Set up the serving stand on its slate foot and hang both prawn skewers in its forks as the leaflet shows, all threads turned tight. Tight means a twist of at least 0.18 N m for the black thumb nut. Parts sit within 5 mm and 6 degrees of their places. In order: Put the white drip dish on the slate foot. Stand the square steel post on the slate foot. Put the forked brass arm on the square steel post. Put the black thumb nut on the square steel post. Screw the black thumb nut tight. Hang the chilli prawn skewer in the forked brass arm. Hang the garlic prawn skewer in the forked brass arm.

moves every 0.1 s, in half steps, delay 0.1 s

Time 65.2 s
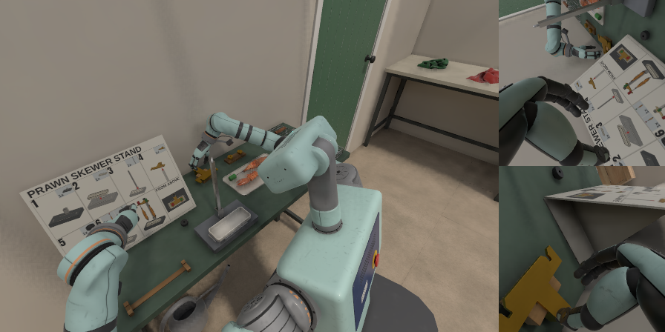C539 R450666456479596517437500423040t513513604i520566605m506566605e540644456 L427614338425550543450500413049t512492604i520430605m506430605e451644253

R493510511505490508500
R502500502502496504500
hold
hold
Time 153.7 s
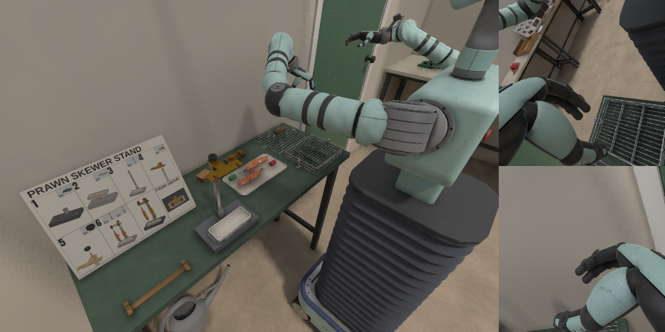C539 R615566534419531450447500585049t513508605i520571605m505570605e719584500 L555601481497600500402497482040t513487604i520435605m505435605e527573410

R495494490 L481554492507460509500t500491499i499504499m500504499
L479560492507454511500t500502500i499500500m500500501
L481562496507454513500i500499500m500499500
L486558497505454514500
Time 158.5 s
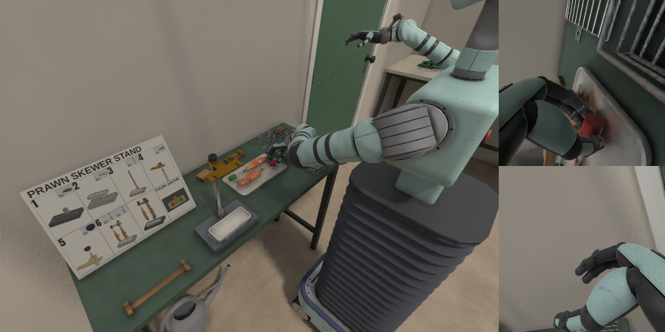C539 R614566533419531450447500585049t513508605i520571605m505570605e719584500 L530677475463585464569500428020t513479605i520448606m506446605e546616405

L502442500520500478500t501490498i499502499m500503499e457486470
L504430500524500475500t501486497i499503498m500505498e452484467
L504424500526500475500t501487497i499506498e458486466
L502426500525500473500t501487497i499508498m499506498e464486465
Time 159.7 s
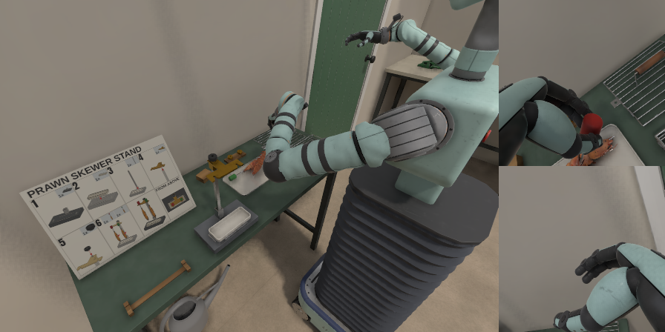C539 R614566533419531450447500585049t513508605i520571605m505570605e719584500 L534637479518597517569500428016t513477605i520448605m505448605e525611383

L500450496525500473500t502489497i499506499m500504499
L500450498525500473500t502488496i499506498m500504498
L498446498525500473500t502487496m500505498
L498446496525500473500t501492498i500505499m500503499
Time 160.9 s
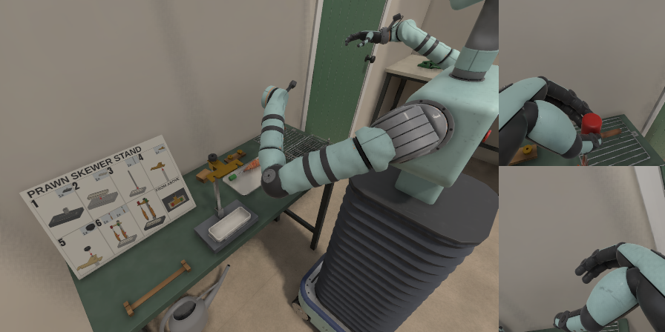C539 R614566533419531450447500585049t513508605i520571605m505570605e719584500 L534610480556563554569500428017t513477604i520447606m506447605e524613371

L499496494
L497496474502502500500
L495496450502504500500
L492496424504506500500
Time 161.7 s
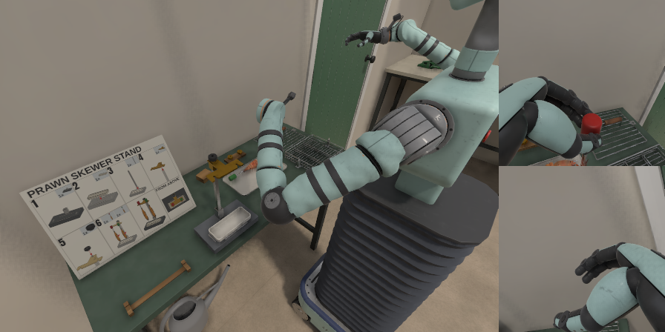C539 R614565533419531450447500585049t513508605i520571605m505570605e719584500 L531609456559560554565503424016t513477604i519448605m505448605e523613349

L487494395504508500500i499507498
L487492397504508498500e534478400
L485488397504506498500e543480407
L481480395502502500500e547476411
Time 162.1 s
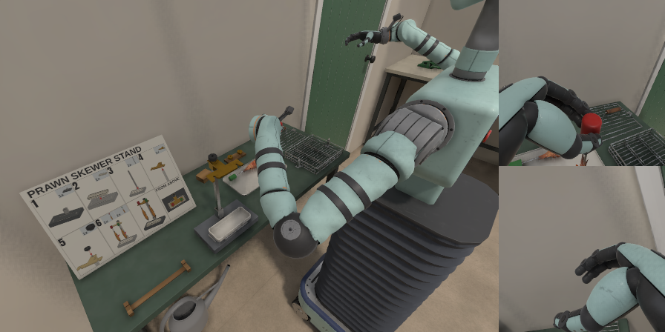C539 R614565533419531450447500585049t513508605i520571605m505570605e719584500 L528608432562558553562505422016t513476604i520447605m505448605e529608325

L479474396500498500500e550474419
L478474398500496500500
L474476404500496500500
L463482413498494500500
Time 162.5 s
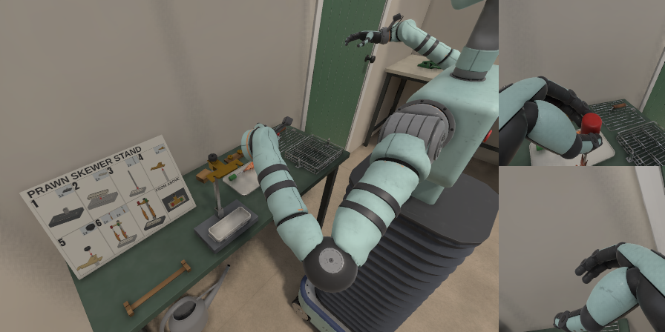C539 R614566533419531450447500585049t513508605i520571605m505570605e719584500 L523603410560558555564506423016t513476604i520447605m505448605e540603306

L454490422496492500500
L445498431496490500500
L439504438494490503500
L440506440494490503500e509498493
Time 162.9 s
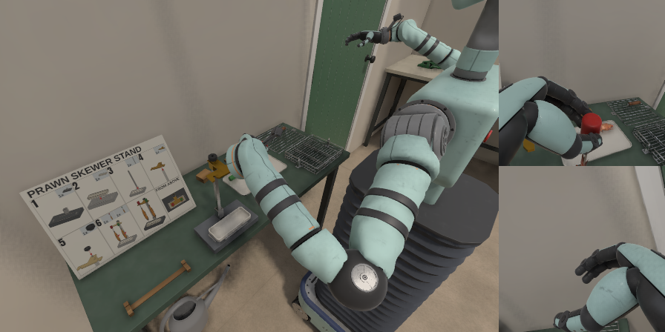C539 R614565533419531450447500585049t513508605i520571605m505570605e719584500 L512602394556560558569505428016t513476604i520447605m505448605e548600298

L440506440494488501500e506500495
L438506440494488501500e502494496
L437506438494488503500
L440506440494488503500
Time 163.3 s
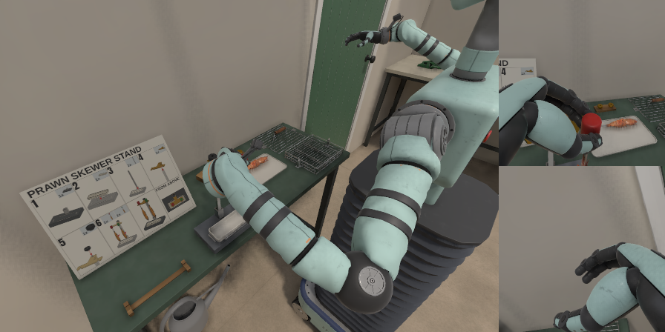C539 R614565533419531450447500585049t513508605i520571605m505570605e719584500 L498603380550563559575503434016t513476604i520447605m505448605e549599297

L444506445496490502500
L455504456496492500500
L469502469496492500500
L482500482
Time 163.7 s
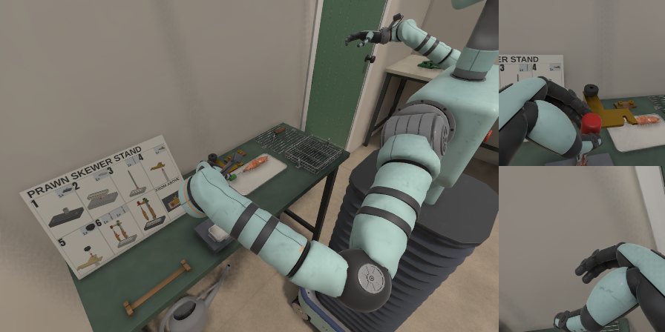C539 R614565532419531450447500585049t513508605i520571605m505570605e719584500 L487605370546565561579502439016t513476604i520447605m505448605e548597297

hold
hold
hold
L502496500
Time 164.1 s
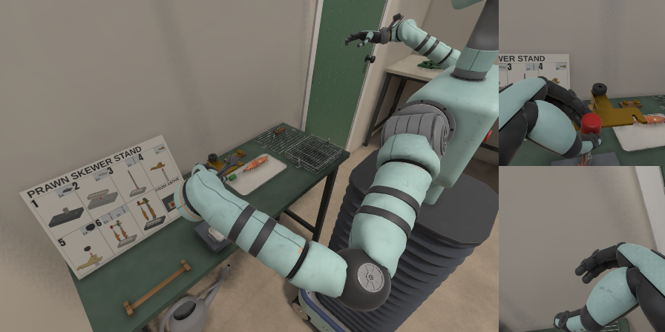C539 R614565533419531450447500585049t513508605i520571605m505570605e719584500 L485605368544566561580502440016t513476604i520447605m505448605e548597297

hold
L502496502
L502496504
hold
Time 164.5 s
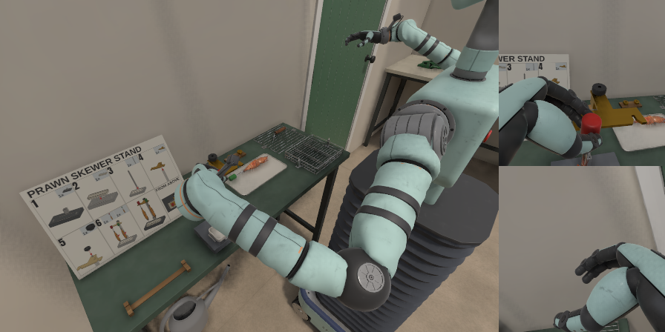C539 R614565533419531450447500585049t513508605i520571605m505570605e719584500 L485605368544566561580502440016t513476604i520447605m505448605e548597297

hold
hold
L495498507500498500500
L487498513500496500500
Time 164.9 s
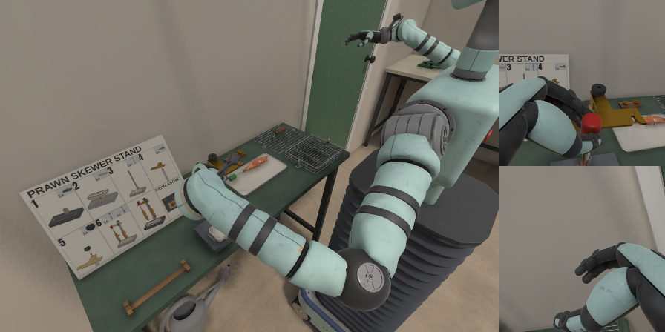C539 R614565533419531450447500585049t513508605i520571605m505570605e719584500 L485605369544566561580502440016t513476604i520447605m505448605e548597297

L486498518500496500500
L484500518500496502500
L486500516
L487498513500498500500
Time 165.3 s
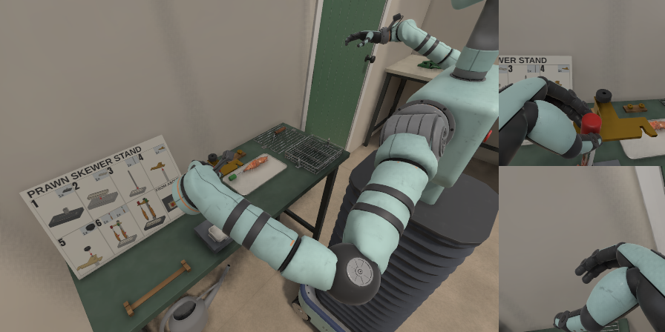C539 R614565533419531450447500585049t513508605i520571605m505570605e719584500 L481606373542566562582502442016t513476604i520447605m505448605e545597299

L491500511
L495502507
L498504502
L502504500
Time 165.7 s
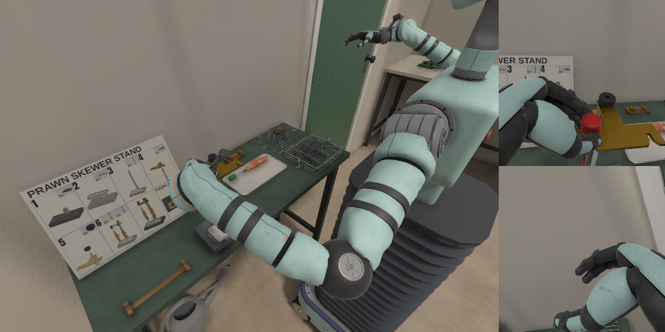C539 R614565533419531450447500585049t513508605i520571605m505570605e719584500 L479607375542566563582502443016t513476604i520447605m505448605e543597301

hold
hold
hold
hold
Lt500494499i500504499m500502499
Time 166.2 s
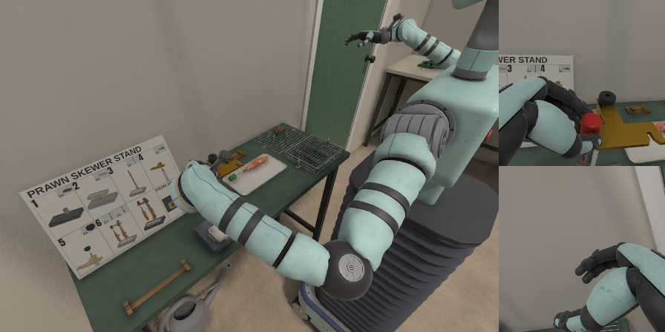C539 R614565533419531450447500585049t513508605i520571605m505570605e719584500 L480607375542566563582502443016t513476604i520448605m505448605e543597301

Lt499500500i500501500m500501500
Lt500501500i500499500m500499500
Lt500501500i500498500m500498500
Lt500502500i500497500m500497500
L500494498t500502500i500497500m500497500
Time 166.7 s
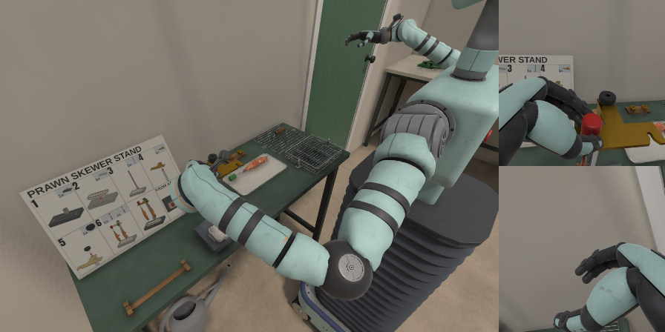C539 R614565533419531450447500585049t513508605i520571605m505570605e719584500 L480607375542566563582502443019t513478605i520447606m506447605e543597301

L497486494t500508500i500490500m500491500
L493478487t500508500i500490500m500490501
L486466477
L483458472m500496500
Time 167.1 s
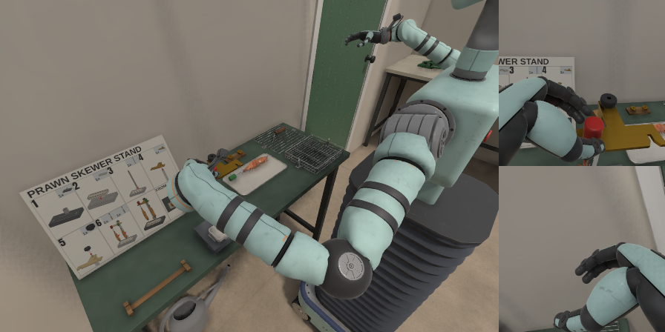C539 R614565533419531450447500585049t513508605i520571605m505570605e719584500 L478605374542566563582502443033t512484605i520438606m506439605e542596301

L485458469498500502500
L491464469498502504500t500499500i500501500m500501500
L513486469497504512500
L539516468496504521500
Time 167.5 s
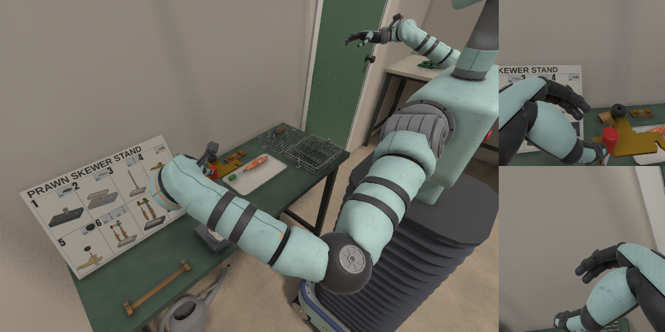C539 R614565533419531450447500585049t513508605i520571605m505570605e719584500 L475597367541567562582503443039t512487605i520435606m506435605e540590300

L565546465495506531500
L585566463496510537500
L591572465494512539500
L589576471494510537500e609588507
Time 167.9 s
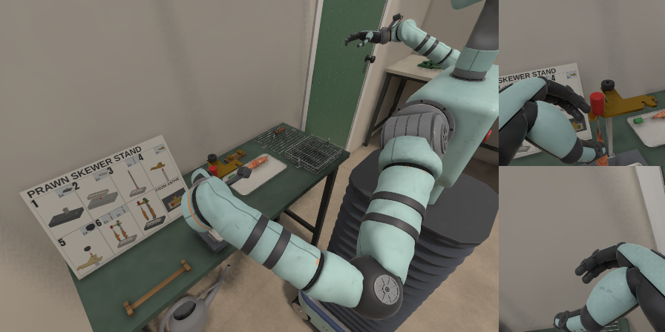C539 R614566533419531450447500585049t513508605i520571605m505570605e719584500 L487607359528577558577519439037t512486605i520436606m506436605e556603295

L578576492493510533500
L562576520493510527500
L542572556492508519500
L523568586491504513500e522560558
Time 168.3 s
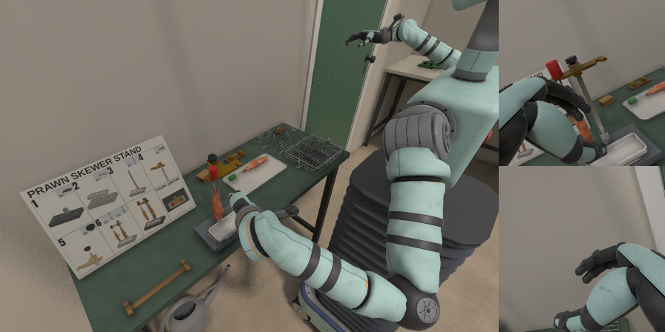C539 R614565532419531450447500585049t513508605i520571605m505570605e719584500 L504624357510585552565534433037t512486605i520436606m506436605e578621299

L512566599491502507500e507558566
L509562604490502505500e499552570
L509562606491502507500
L509564608491502507500
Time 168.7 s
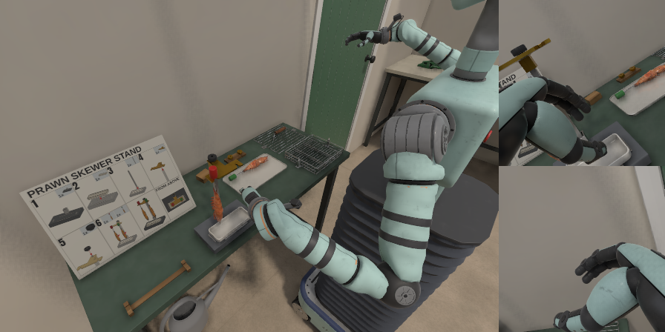C539 R614565533419531450447500585049t513508605i520571605m505570605e719584500 L507640378505589546561534429037t512486605i520436606m506436605e581634314

L511566607491502507500
L509562606493500507500
L507560604492500505500e497524569
L502556598492500503500e474512545
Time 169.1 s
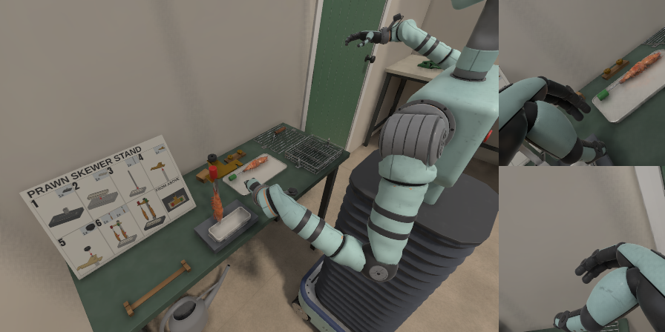C539 R614566533419531450447500585049t513508605i520571605m505570605e719584500 L509655402500591541559533426037t512486605i520436606m506436605e582643332

L485546588494500497500e457508547
L466536576495498488500
L447522568496496480500
L436514561497494474500
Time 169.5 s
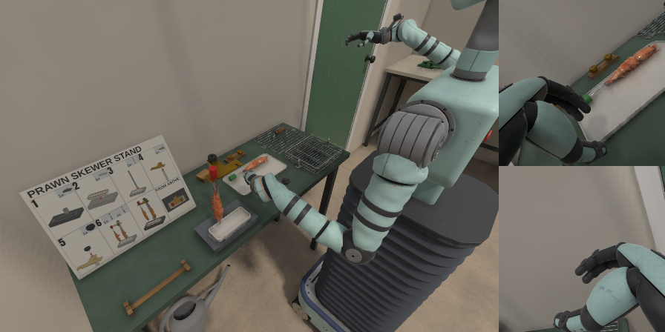C539 R614566533419531450447500585049t513508605i520571605m505570605e719584500 L506666423503593536560527424037t512486605i520436606m506436605e573645344

L433510555497494474500
L433508553497494474500
L433506553497494474500e425462574
L437506549497494474500
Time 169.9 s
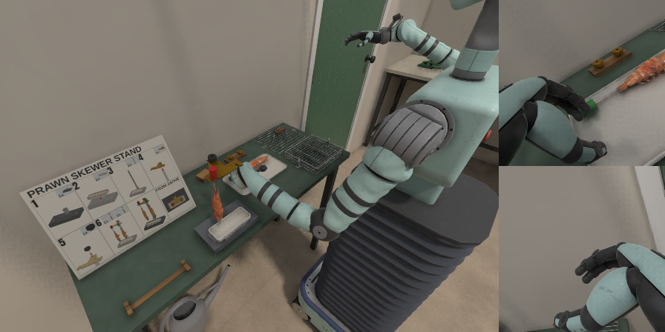C539 R614566533419531450447500585049t513508605i520571605m505570605e719584500 L493670437521592534566512426037t512486605i520436606m506436605e555640359

L448504540498494480500
L462502526499494486500
L479500510
L494496501500498498500
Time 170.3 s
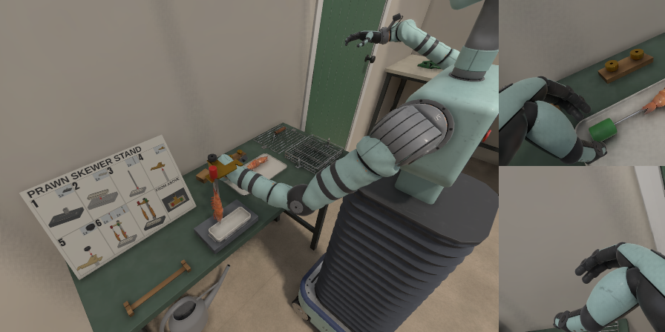C539 R614566533419531450447500585049t513508605i520571605m505570605e719584500 L482671446534588533569500428037t512486605i520436606m506436605e542631372

L500496496
hold
hold
hold
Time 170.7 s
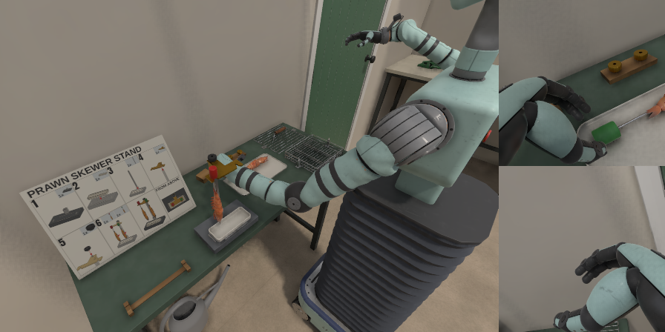C539 R614565533419531450447500585049t513508605i520571605m505570605e719584500 L481671447535588533570499429037t512486605i520436606m506436605e541630373

hold
L498498496
hold
hold
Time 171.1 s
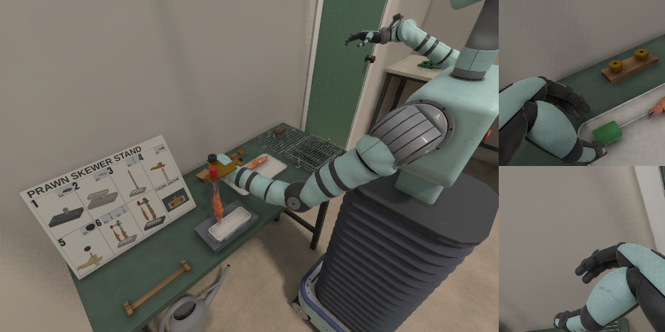C539 R614566533419531450447500585049t513508605i520571605m505570605e719584500 L481671447535588533570499429037t512486605i520436606m506436605e541630373

hold
L504504500
L508512503
L513520507
L515526509502500502500t500497500i500503500m500503500
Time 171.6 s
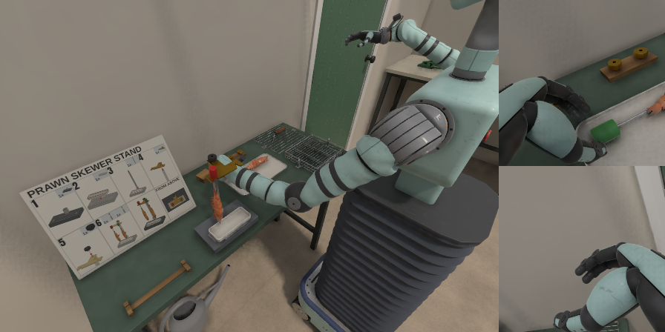C539 R614566533419531450447500585049t513508605i520571605m505570605e719584500 L481673447535588533570499429037t512486605i520436606m506436605e541630373

L513522509t500495500i500506500m500505500
L509514505m500505500
L504506502t500495500i500506500m500505500
Lt500496500i500506500m500505500
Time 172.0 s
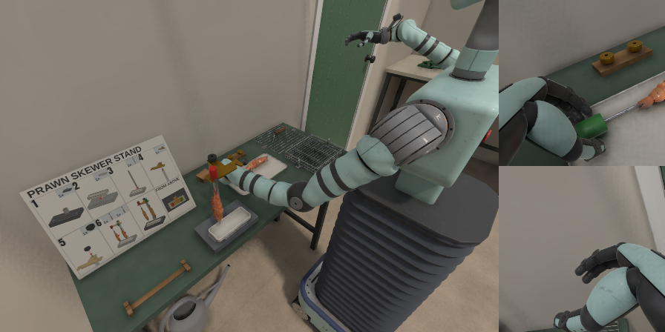C539 R614566533419531450447500585049t513508605i520571605m505570605e719584500 L484678449534588534570501429029t513482605i520440606m506440605e543632375

Lt500496500i500506500m500505500
Lt500495500i500506500m500505500
Lt500495500i500506500m500505500
Lt500500499i500501500m499505500
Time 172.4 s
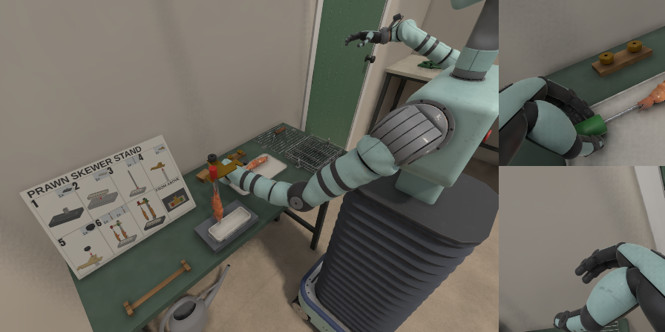C539 R614566533419531450447500585049t513508605i520571605m505570605e719584500 L484678449534588534570501429020t513478605i520446606m506445605e543631375

Lt500501499m499505500
Lt500494499i499505499m499501500
Lt501488498i499508498m500502499
L502498496498500500500t501482496i499509497m500504498
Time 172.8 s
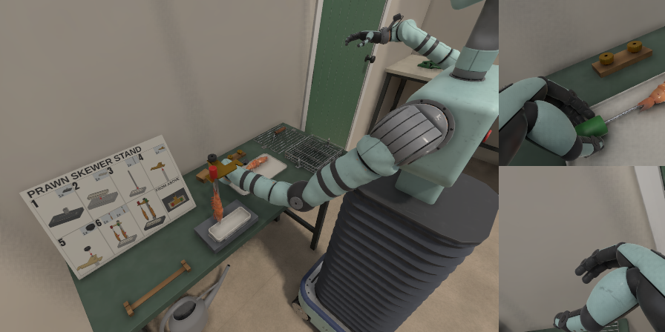C539 R614566533419531450447500585049t513508605i520571605m505570605e719584500 L484678450534588535570501429019t513479604i520447606m505448605e543631375

L500482496495500507500i499509497m500505498
L499460494489502515500
L499440492484502524500i498510497
L497430492481502530500t502485496
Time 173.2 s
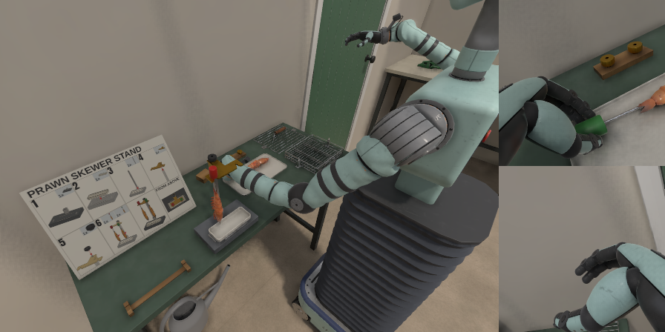C539 R614566533419531450447500585049t513508605i520571605m505570605e719584500 L484674449529591530570502428016t512477605i521448606m506447605e544632373

L497426494481502532500
L497428494481502532500
L499434494485506532500e500500502
L500440496487508531500
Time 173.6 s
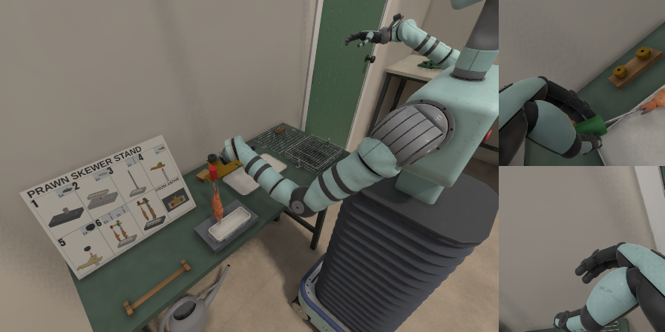C539 R614566533419531450447500585049t513508605i520571605m505570605e719584500 L482659447505599516568508427016t512477605i521449606m506447605e544633371

L502444496487508531500
L501444494489510533500t503487496i498508497
L501442494489510533500t503489497i498507498m499504498
L499444494487510533500
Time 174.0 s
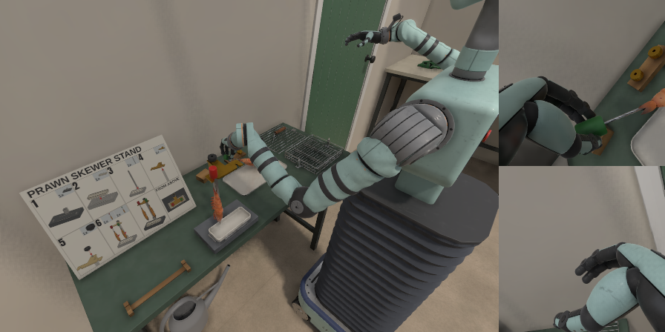C539 R614566533419531450447500585049t513508605i520571605m505570605e719584500 L482646446481598507559517421016t512477605i521448606m506447605e544633370

L499448494485512532500
L502452496485514532500
L502454496487514531500
L501454494485514530500
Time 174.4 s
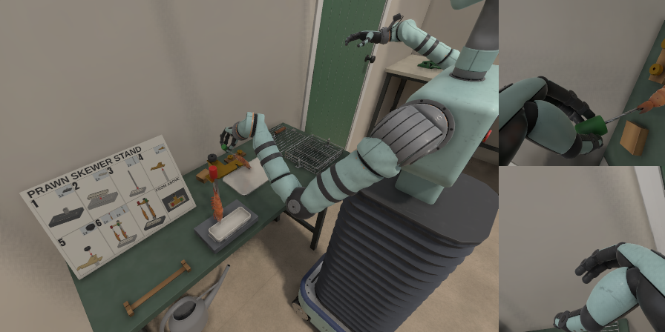C539 R614566533419531450447500585049t513508605i520571605m505570605e719584500 L481635446457590499547522414017t513477605i520448606m505448605e541632368

L501454494485514530500
L500456496485516528500
L500454496485518528500
L501452494485518528500
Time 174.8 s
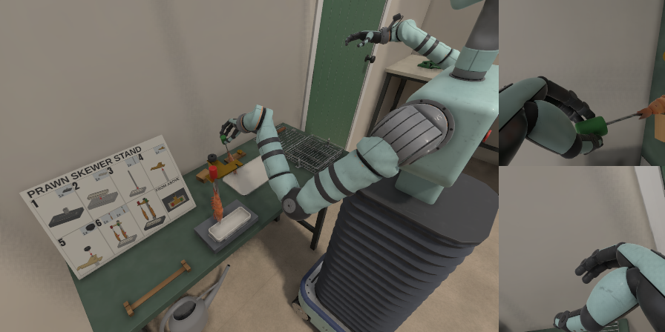C539 R614566533419531450447500585049t513508605i520571605m505570605e719584500 L480625445437578496531520407016t513477605i520448606m505448605e537629365

L501452494483518526500
L502452496482518524500t501487497i499509497
L502460496486516522500t501485496i499510497m500505498
L500470496489512515500
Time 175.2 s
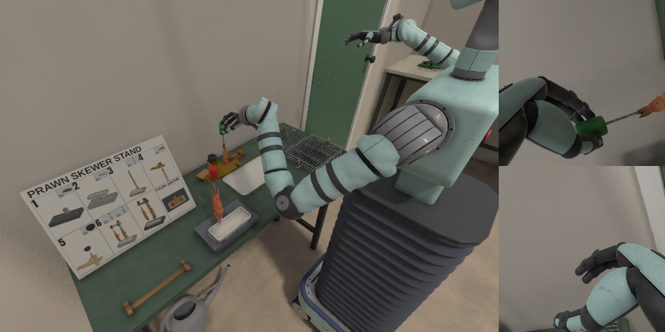C539 R614566533419531450447500585049t513508605i520571605m505570605e719584500 L480615444423564496516513402017t513477605i520448606m505448605e532624362

L500482496495506509500
Lt502485496
hold
hold
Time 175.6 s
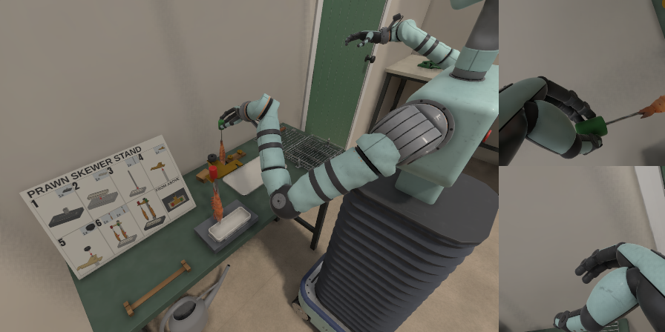C539 R614566533419531450447500585049t513508605i520571605m505570605e719584500 L480610444417556498508508401016t512477605i521449606m505448605e529622360

L519490506500508500500
L540482516498516500500
L561472526498526502500
L576466536498532502500
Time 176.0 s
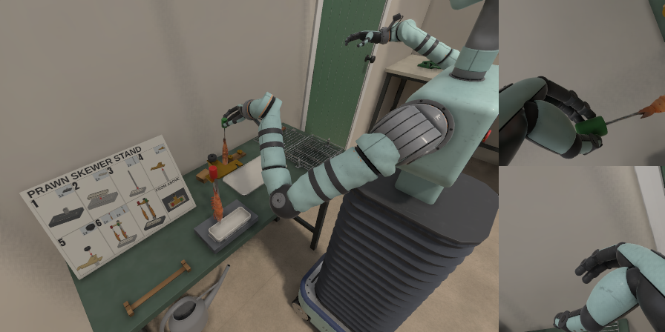C539 R614566533419531450447500585049t513508605i520571605m505570605e719584500 L484608446417556502502507400016t512477605i521449606m505448605e529621361

L582464540496536502500
L587464541496538500500
L587462541496538500500
L587460541496538502500
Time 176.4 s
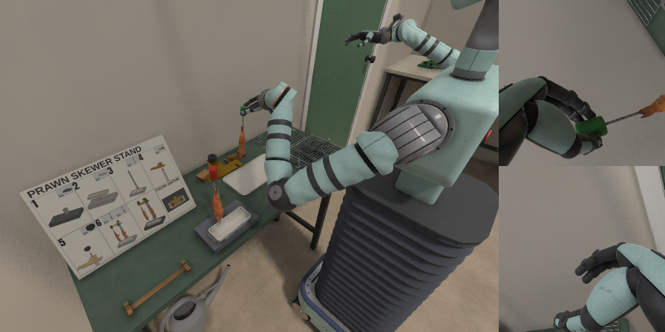C539 R614566533419531450447500585049t513508605i520571605m505570605e719584500 L502601456419554523476505403016t512477605i521449606m505448605e527619365

L587460541498538502500
L585462542498538500500e493476547
L587462543496540500500e493474553
L587460543496540500500t503485496i497510496e494468555
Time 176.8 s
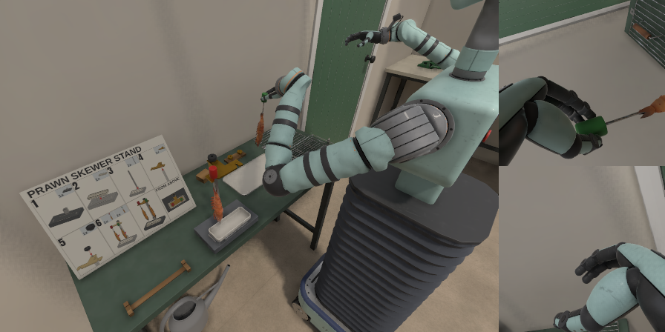C539 R614566533419531450447500585049t513508605i520571605m505570605e719584500 L522593467428554543449501414016t512477605i521449606m505448605e525613375

L585462542496538500500e498466557
L585460542498538502500e502466558
L587462541498540502500e506466560
L584466540496540500500e512466559
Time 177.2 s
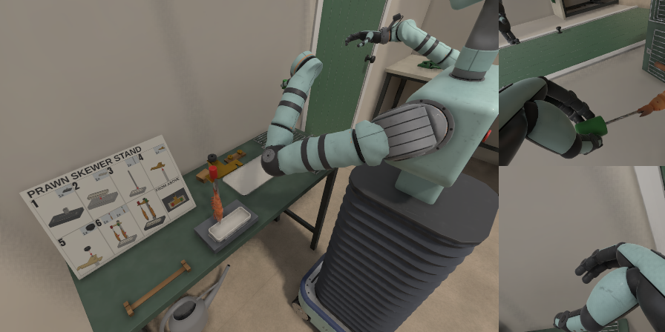C539 R614566533419531450447500585049t513508605i520571605m505570605e719584500 L541585478442554561427498432016t512477605i519449606m505448605e524606387

L584472536496538500500e518472556
L586480533498538500500
L583488530498538498500
L583492526496538496500
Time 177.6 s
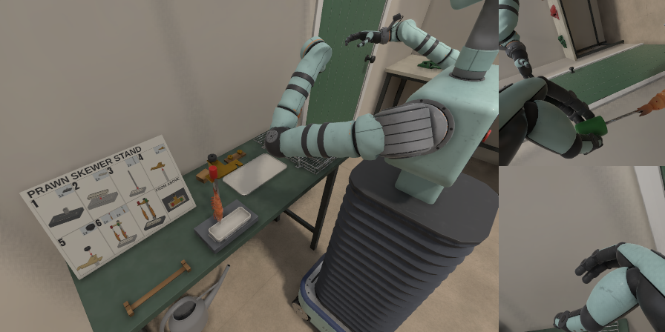C539 R614566533419531450447500585049t513508605i520571605m505570605e719584500 L561580487462556573410495457016t513477605i519449606m505448605e528599400

L583492526496538498500
L583494526496538498500e537488548
L583494526496538498500
L583492526496538498500e526464542
